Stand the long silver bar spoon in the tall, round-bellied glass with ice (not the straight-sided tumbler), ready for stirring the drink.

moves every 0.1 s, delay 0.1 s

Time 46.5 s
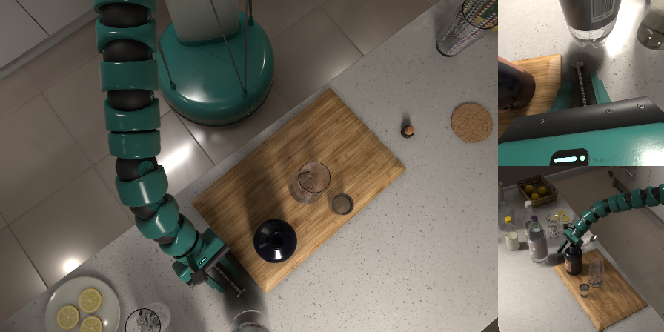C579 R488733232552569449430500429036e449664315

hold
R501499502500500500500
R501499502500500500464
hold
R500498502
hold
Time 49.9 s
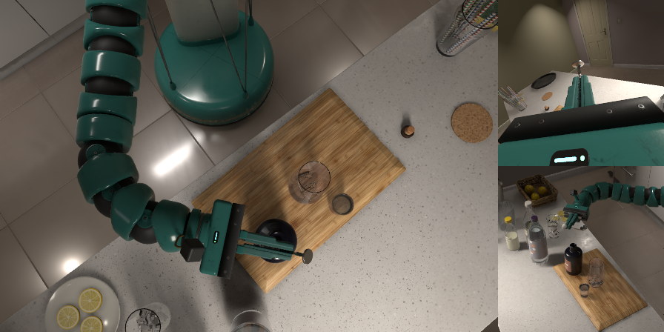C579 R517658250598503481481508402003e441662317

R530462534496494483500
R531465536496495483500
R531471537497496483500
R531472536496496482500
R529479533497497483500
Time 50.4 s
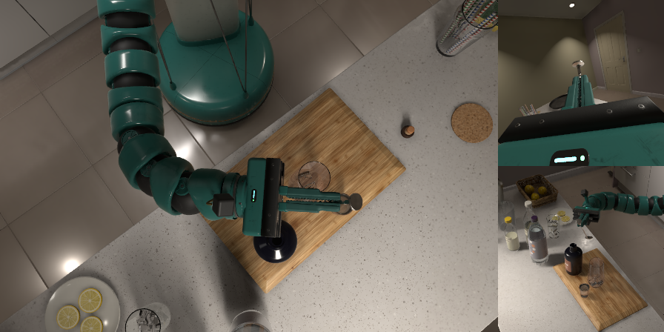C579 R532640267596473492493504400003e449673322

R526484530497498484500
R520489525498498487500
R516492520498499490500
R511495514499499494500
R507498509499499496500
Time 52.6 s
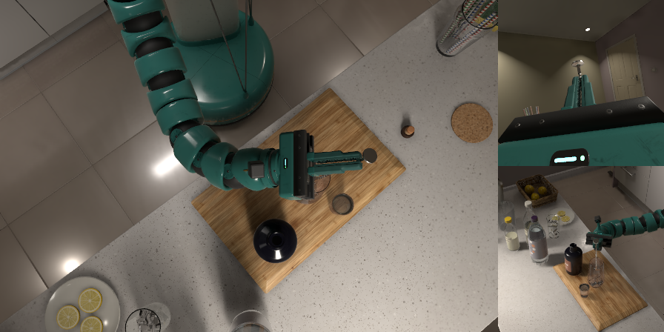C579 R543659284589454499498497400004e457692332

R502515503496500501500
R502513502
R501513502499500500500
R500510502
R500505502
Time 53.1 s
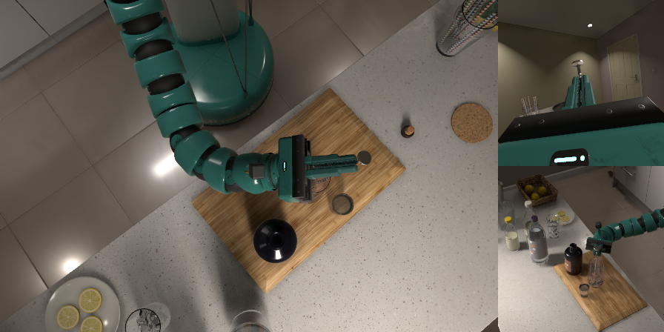C579 R543666285589455501498493400004e457693332

R500502501
hold
hold
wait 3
R501500502
hold
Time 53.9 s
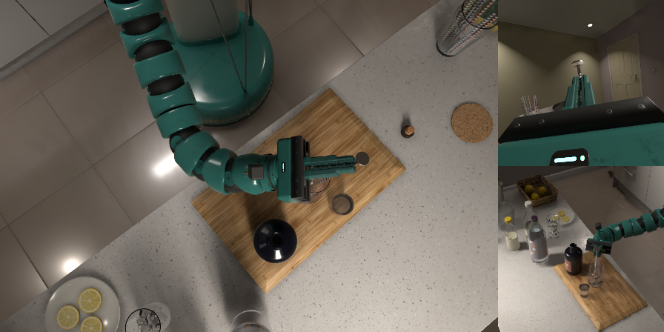C579 R543667285589455501498493400004e457694332

hold
R501499501500500499500
hold
hold
R500500501500500500540
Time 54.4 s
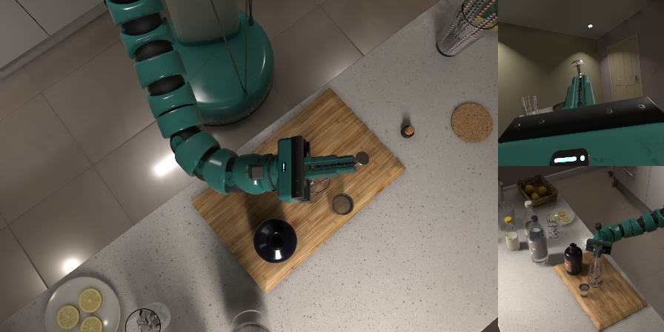C579 R543667285589454501498493400004e457694332

R500500501500500500540
R501500501500500500540
R501500502500500500531
hold
hold
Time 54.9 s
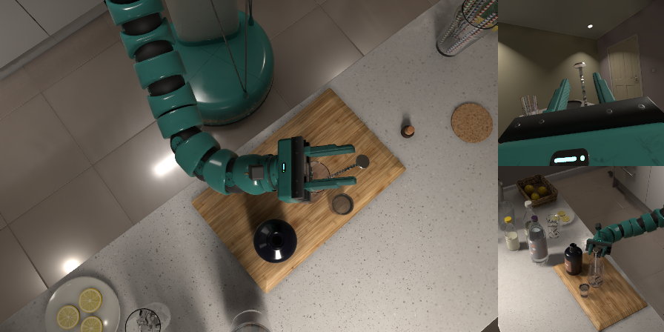C579 R543667285589454501498493400044e457694332

hold
hold
R498499501500500501526
R494498501
R486496501
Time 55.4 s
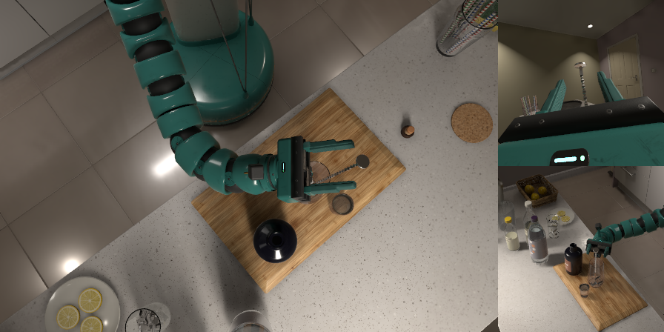C579 R542668285589455501498494400076e456694332

R477493501
R468489500499500499500
R463486500
R463483501
R467483501
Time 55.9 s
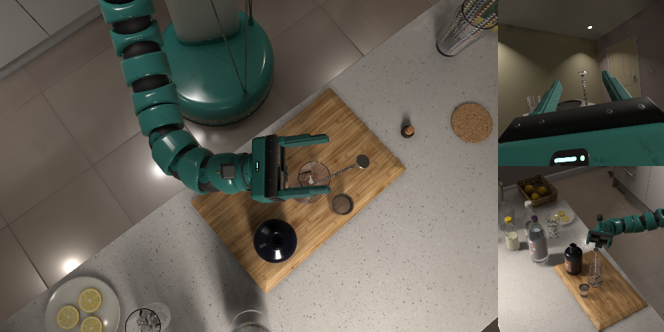C579 R529663284589454501497493400076e447697333

R476484501
R485489501
R493493502
hold
hold
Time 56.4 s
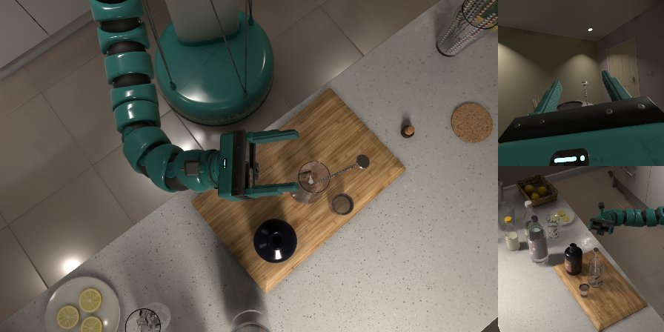C579 R518657284589454501497493400076e438698334

hold
hold
hold
hold
hold
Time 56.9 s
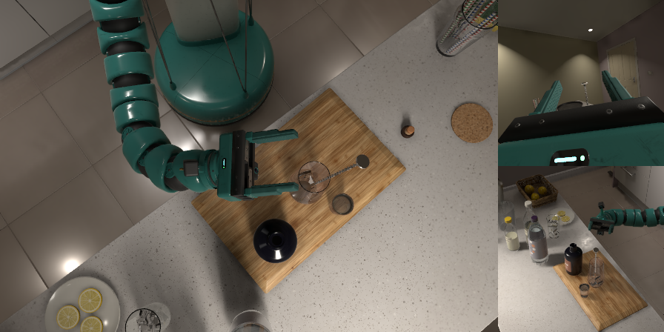C579 R517657284589454501498493400076e438698334

hold
hold
hold
hold
hold
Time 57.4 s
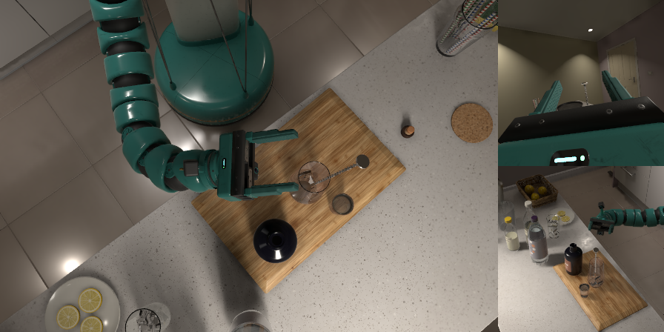C579 R517657284589454501498493400076e438698334

done
